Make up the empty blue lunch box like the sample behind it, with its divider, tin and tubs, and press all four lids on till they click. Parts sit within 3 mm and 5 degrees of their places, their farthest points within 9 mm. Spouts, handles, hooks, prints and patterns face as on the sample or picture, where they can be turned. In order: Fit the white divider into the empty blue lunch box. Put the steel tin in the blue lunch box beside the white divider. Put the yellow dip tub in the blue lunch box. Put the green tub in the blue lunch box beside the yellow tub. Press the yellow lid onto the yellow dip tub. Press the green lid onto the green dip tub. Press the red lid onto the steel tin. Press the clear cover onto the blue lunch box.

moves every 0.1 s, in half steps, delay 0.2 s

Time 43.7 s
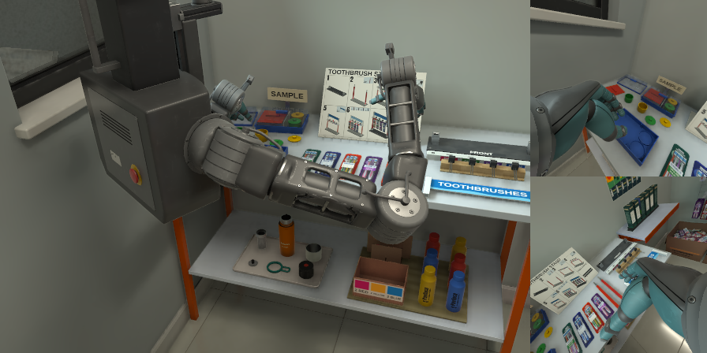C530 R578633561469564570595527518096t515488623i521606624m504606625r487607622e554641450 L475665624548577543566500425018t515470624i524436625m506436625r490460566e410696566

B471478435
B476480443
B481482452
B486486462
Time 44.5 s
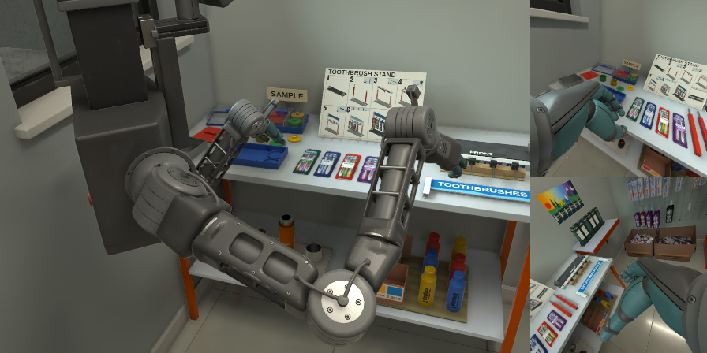C530 R580633491491564577596527488096t515488623i521606624m504606625r487607622e519641388 L500665582559577526540500409018t515470624i524436625m506436625r490460566e422696544

hold
hold
hold
hold
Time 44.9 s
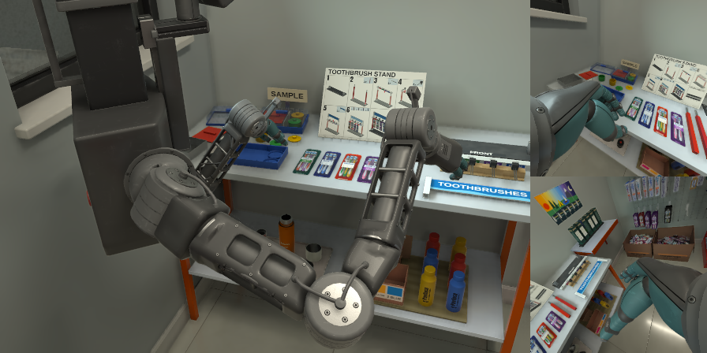C530 R580633491491564577596527488096t515488623i521606624m504606625r487607622e519641388 L500664582559576526540500409018t515470624i524436625m506436625r490460566e422696544

hold
hold
hold
L501504504501502504500
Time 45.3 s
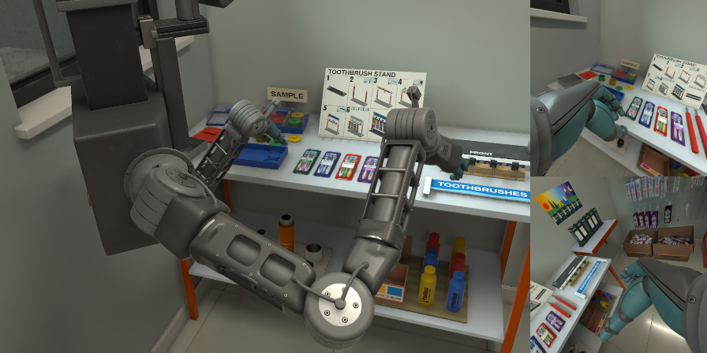C530 R580633491491564576596527488096t515488623i521606624m504606625r487607622e519641388 L500665582559576526540500408018t515470624i524436625m506436625r490460566e422696544

L502510512502506510500
L502518522503512516500e495500505
L501524530504516522500e490502504
L500530535504520526500e489502508
L497534543505522532500e486502514
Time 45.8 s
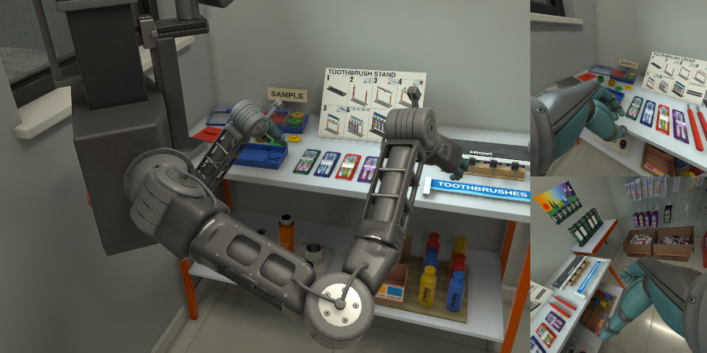C530 R580633491491564577596527488096t515488623i521606624m504606625r487607622e519641388 L501667585554581524535504406018t515470624i524436625m506436625r490460566e421696545

L492540552506526536500e484500515
L488544559504530538500e482500515
L483548566505534540500e481502517
L476548573505536542500e479500520
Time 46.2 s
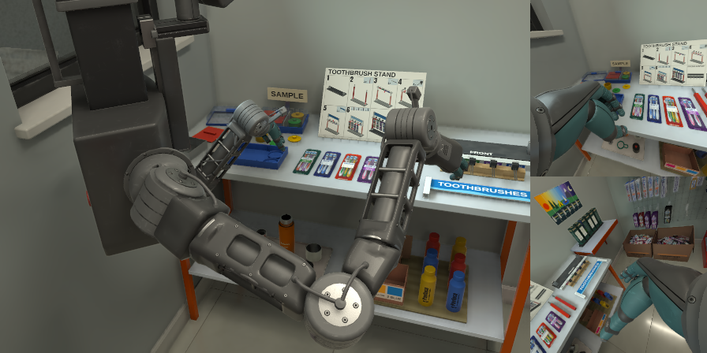C530 R580633491491564577596527488096t515488623i521606624m504606625r487607622e519641388 L499675594537591519516514402018t515470624i524436625m506436625r490460566e418696548

L468548578503538542500e477500520
L461546582503540542500e475500520
L452544587505542542500e475500520
L444540590507542539500e473498521
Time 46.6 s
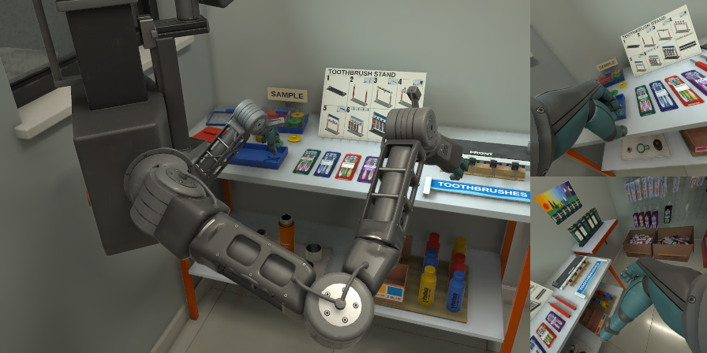C530 R580633491491564577596527488096t515488623i521606624m504606625r487607622e519641388 L494684607516598514490516402018t515470624i524436625m506436625r490460566e415696551

L438536591506542536500e471498521
L434530590506542534500e471496521
L430524589509540531500e473496521
L425518588511538529500e473496519
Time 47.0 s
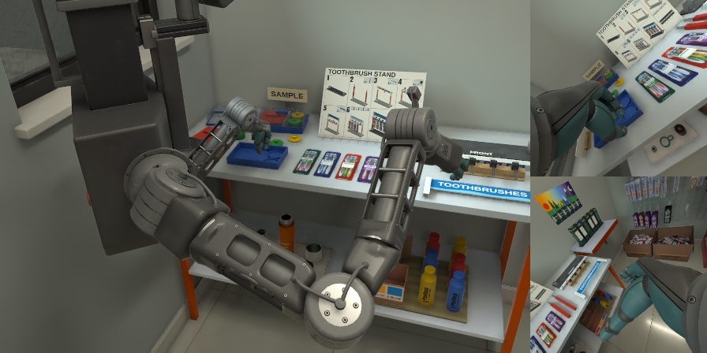C530 R580633491491564577596527488096t515488623i521606624m504606625r487607622e519641388 L482693626493599516457511410018t515470624i524436625m506436625r490460566e409696556

L423512584511536527500e472496517
L424504582512534522500e474494516
L427500575513530520500e476494514
L428496569515528518500e478494512
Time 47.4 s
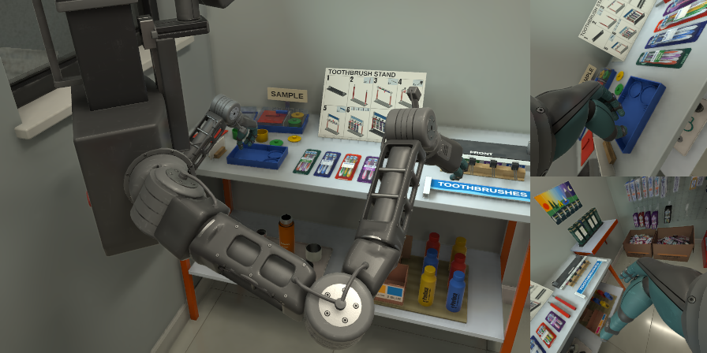C530 R580633491491564577596527488096t515488623i521606624m504606625r487607622e519641388 L464697646477594527430504428018t515470624i524436625m506436625r490460566e402695561

L433492560514524514500e480494512
L438492553512520512500e481496509
L447490545512518512500e485496509
L456490538512514510500e487496506
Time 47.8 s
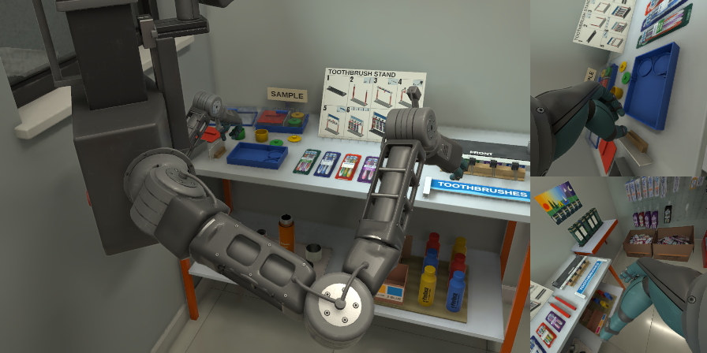C530 R580633491491564577596527488096t515488623i521606624m504606625r487607622e519641388 L451696659474588539419501442018t515470624i524436625m506436625r490460566e399694563

L464492528509510507500e488498504
L473494521507506505500e492498503
L484494513505504503500e496500503
hold
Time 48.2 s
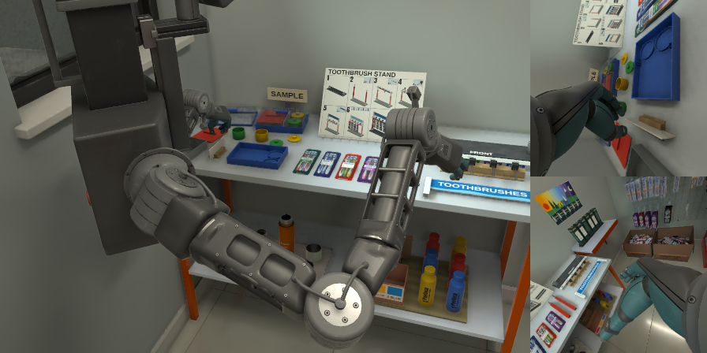C530 R580633491491564577596527488096t515488623i521606624m504606625r487607622e519641388 L440693668472583549413500451018t515470624i524436625m506436625r490460566e396693565

hold
hold
L500502498500510500500
L498504498500520500500
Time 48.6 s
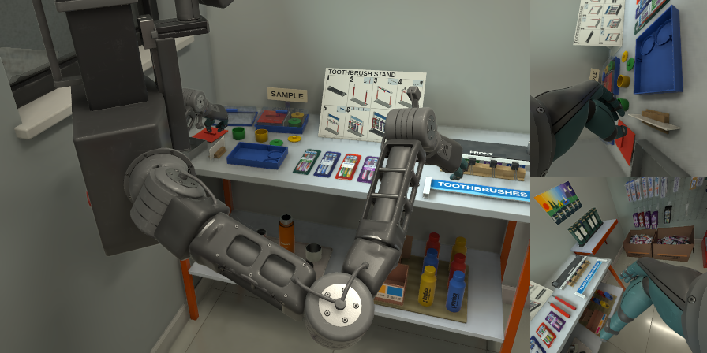C530 R580633491491564576596527488096t515488623i521606624m504606625r487607622e519641388 L439693669472582550412499452018t515470624i524436625m506436625r490460566e396693565

L496508499500530500500
L496510501500536500500
L496510499500540500500
L496510499500540498500
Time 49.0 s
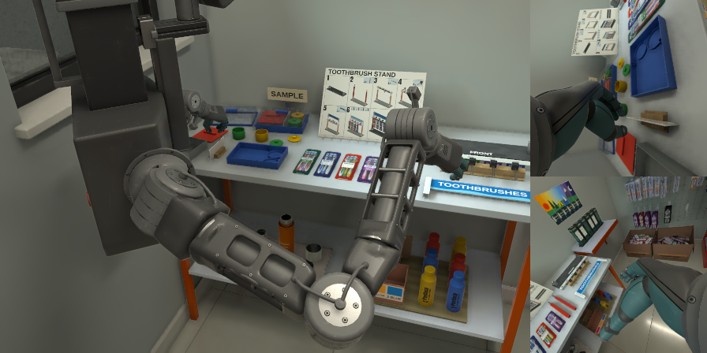C530 R580633491491564577596527488096t515488623i521606624m504606625r487607622e519641388 L439694669480582554406499467018t515470624i524436625m506436625r490460566e391692565

L496510499500540498500
L496510501500540500500e476486516
L496510501500538500500
L498512500500538500500
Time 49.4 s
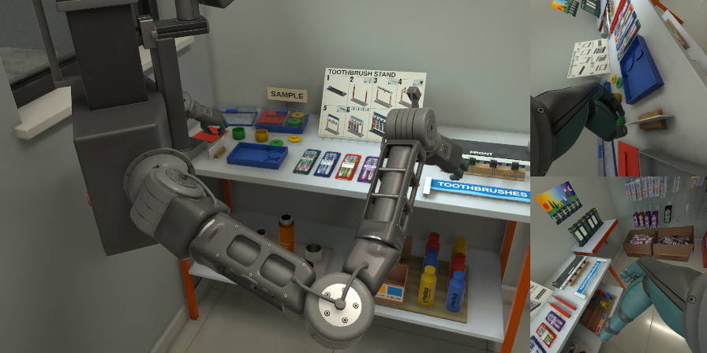C530 R580633491491564577596527488096t515488623i521606624m504606625r487607622e519641388 L439696669497582557400500495018t515470624i524436625m506436625r490460566e383689568

L496514501498540500500
L496516503500538500500
L496516503500532500500
L498516500500524500500
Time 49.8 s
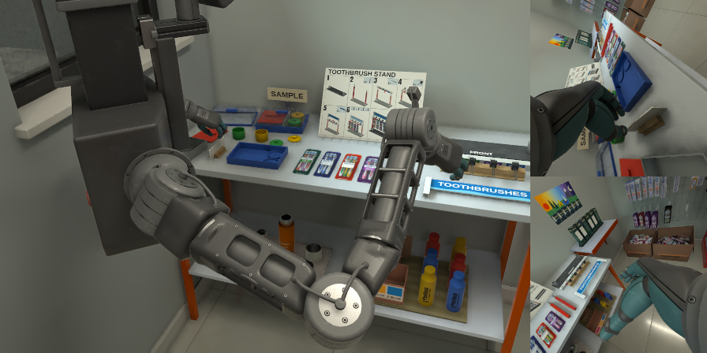C530 R580633491491564577596527488096t515488623i521606624m504606625r487607622e519641388 L439699669513582556403499523018t515470624i524436625m506436625r490460566e379686572

L500512498
L500506500500504500500
hold
hold
